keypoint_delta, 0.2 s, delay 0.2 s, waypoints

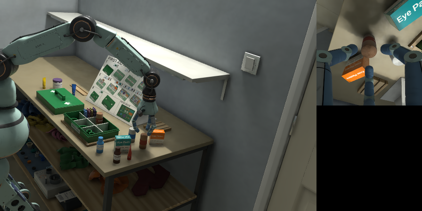R 32 685 1374, 0 100 -1, -63 1 78, 48, tips 0 -32 146, 28 16 147, -28 16 147. Base. Camera 779, 5 38 93, 99 -14 0

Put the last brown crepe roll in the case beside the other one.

R500520500503500496497500504t500499500i500500500m499500500 B500500500
